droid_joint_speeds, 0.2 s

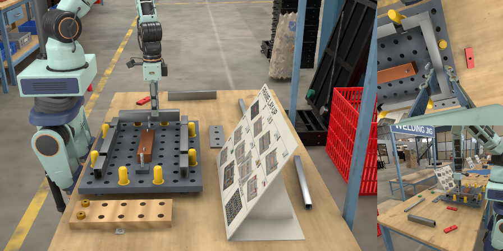R joints -40 44 -59 137 69 39 106, 345 -68 932, 0 0 -100, 0 100 0, 25. Torso joints 451. Base. Camera 465 -1492 1523, 0 91 -42, 100 -1 -2

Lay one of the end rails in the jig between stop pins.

[0.06, 0.05, 0.09, -0.02, 0.09, -0.03, -0.06, 0.90, 0.000, 0.000, 0.000, 0.00]
